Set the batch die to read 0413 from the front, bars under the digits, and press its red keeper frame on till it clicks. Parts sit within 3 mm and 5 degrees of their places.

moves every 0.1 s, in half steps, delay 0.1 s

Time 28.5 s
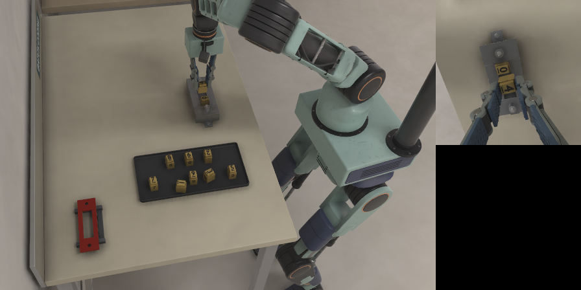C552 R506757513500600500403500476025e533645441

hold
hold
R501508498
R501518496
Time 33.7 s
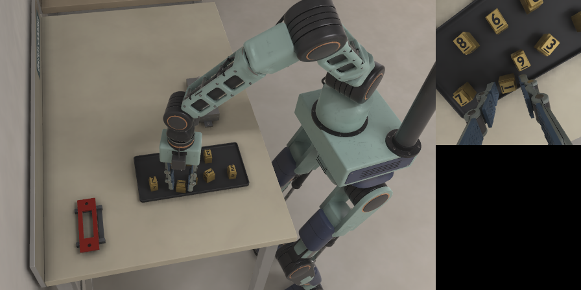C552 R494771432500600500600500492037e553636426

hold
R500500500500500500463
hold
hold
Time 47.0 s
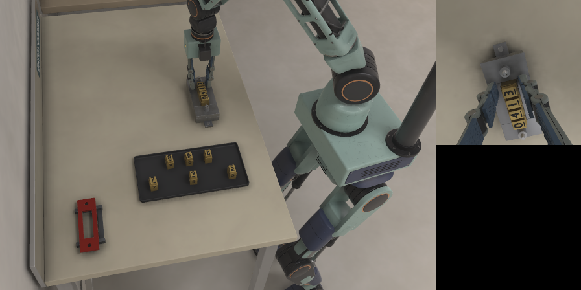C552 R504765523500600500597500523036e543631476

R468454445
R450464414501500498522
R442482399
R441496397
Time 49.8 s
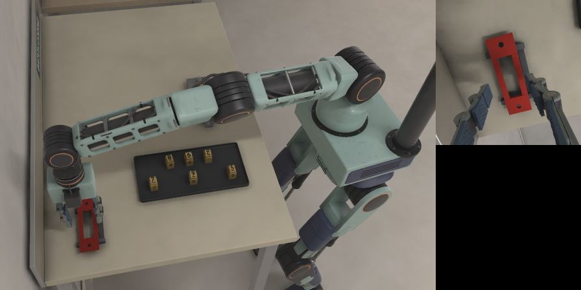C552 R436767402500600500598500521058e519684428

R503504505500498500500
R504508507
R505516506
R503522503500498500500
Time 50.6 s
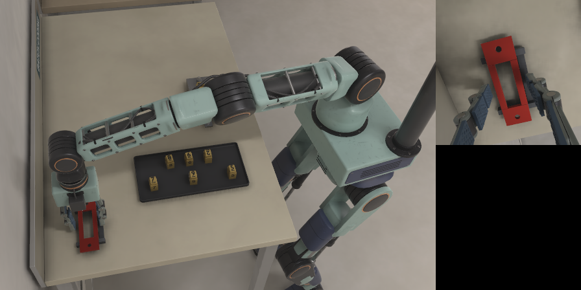C552 R437774403500600500597500522058e519684427

hold
hold
hold
R500500500500500500460
R500500500500500500460
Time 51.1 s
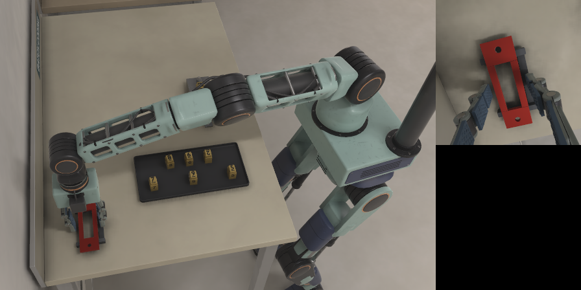C552 R437774403500600500597500522058e519684427

R500500500500500500460
R500500500500500500460
R500500500500500500490
R500500500500500500490
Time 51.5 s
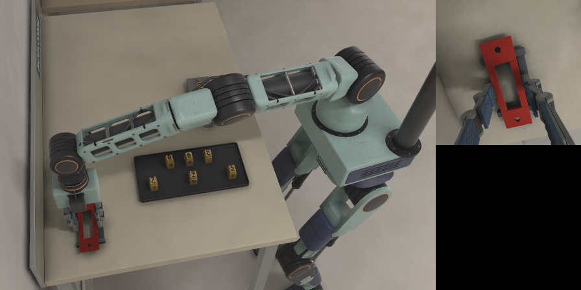C552 R437774403500600500597500522045e519685427

R500500500500500500490
hold
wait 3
R500478500
R503454505
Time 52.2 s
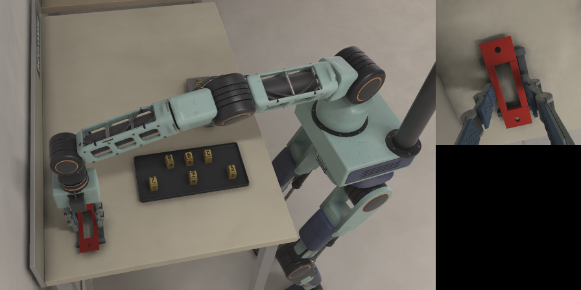C552 R437774403500600500597500522045e519684427

R519430528e527426493
R535424556
R553440582
R563474598
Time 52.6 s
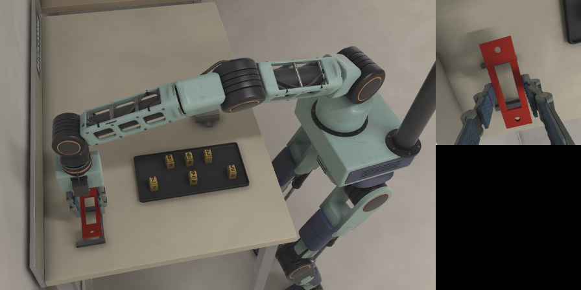C552 R442760411499600499597501523045e527663428

R568494608502500499500
R569500610
R570500608
R568500608e531448536
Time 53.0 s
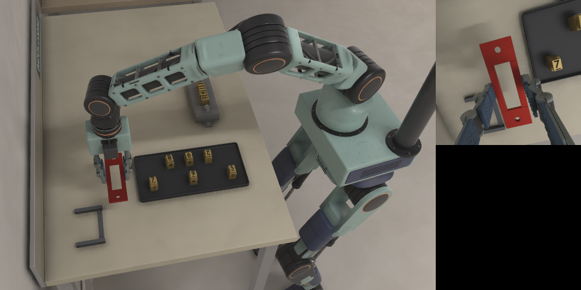C552 R456758435499600500597501523045e536645435

R568500608e528454538
R568500608e525458541
R570500608e524460547
R568500608e521464548
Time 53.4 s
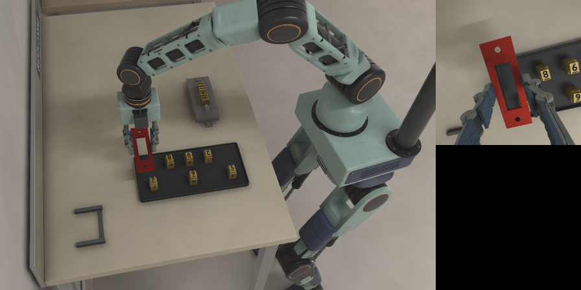C552 R471758458499600500597501523045e542635445

R568500608e521468550
R566498607e519474549
R568498608e519478549
R568500608e517480549
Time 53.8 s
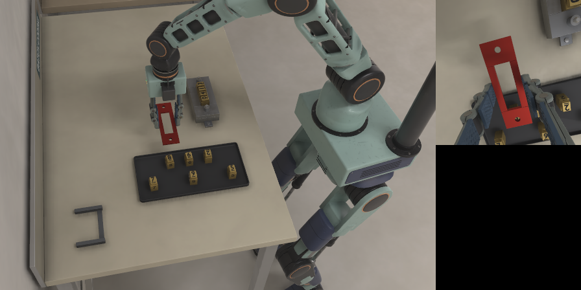C552 R486758482499600500597501523045e547629456

R568500608e514484550
R567500605e512488550
R560504593e507494546
R550510577e499500539
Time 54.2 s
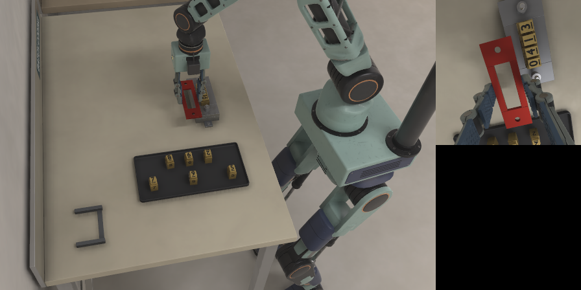C552 R500758505499600500597501523045e549626467

R532514553
R517516528
R507512511
hold
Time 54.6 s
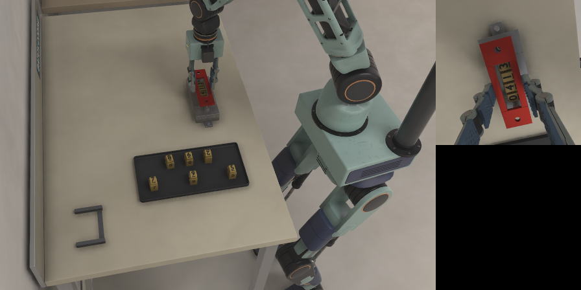C552 R506761515500600500597500522045e548627471

hold
hold
R498506499
R498512499
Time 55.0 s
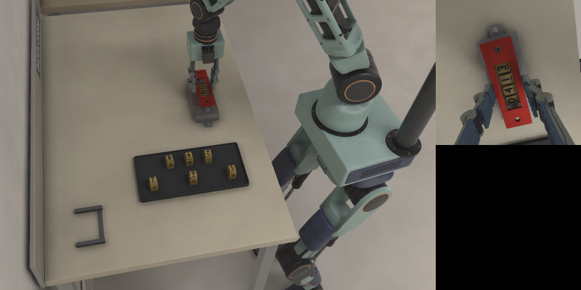C552 R506762515500600501597500523045e548627471

R498516499
R500516500
R501516498
R501518498
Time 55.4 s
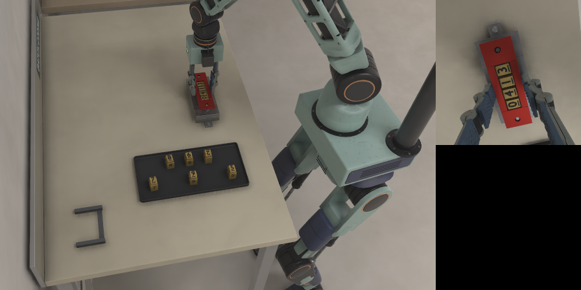C552 R506765514500600500597500522045e545629472

R500522500
R500530500
R500530500
hold
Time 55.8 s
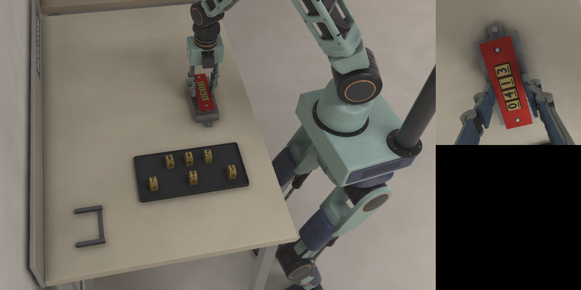C552 R506766515499600501597501522045e545629473

hold
R498518499
R498512499
R498504499
R498498499
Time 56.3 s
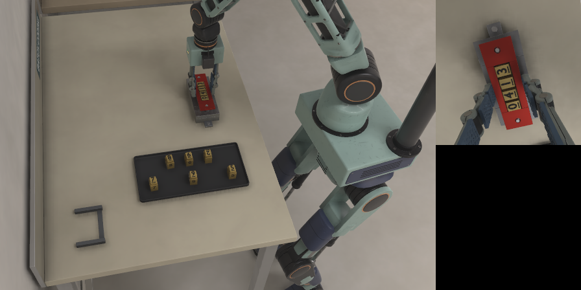C552 R506766515499600501598500522044e545629473

R498496499
hold
hold
R498496499498500499515
hold
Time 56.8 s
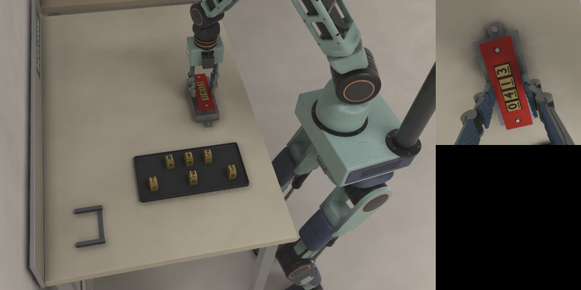C552 R506766515499600500598501522045e545629473

hold
hold
hold
hold
R502490501
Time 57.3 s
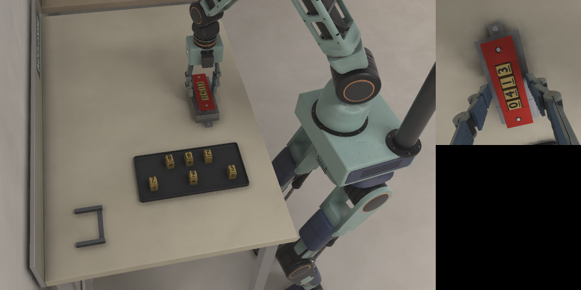C552 R506766514500600500597500522059e545629473

R502468501
R501442498500500500525e535478479
R500418500
R501410498
